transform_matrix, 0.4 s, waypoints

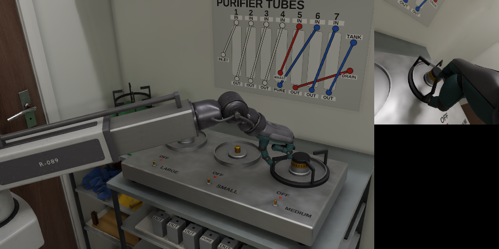R 608 -571 136, 12 -11 -99, 69 -71 16, 21, tips 15 17 122, 15 74 123, 7 33 70, -9 29 65, -17 31 57. Base. Camera -281 -905 706, 73 53 -44, 56 -82 -7
matrix: 0.716 0.688 0.116 0.608 0.698 -0.708 -0.108 -0.571 0.008 0.158 -0.987 0.136; gripper: 0.021; thumb: 0.015 0.017 0.122; index: 0.015 0.074 0.123; middle: 0.007 0.033 0.070; ring: -0.009 0.029 0.065; little: -0.017 0.031 0.057
base: 0.000 0.000 0.000

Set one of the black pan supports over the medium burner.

matrix: 0.716 0.688 0.117 0.608 0.698 -0.708 -0.109 -0.569 0.008 0.160 -0.987 0.160; gripper: 0.027; thumb: 0.015 0.015 0.122; index: 0.015 0.079 0.123; middle: 0.007 0.033 0.077; ring: -0.008 0.030 0.070; little: -0.018 0.032 0.062
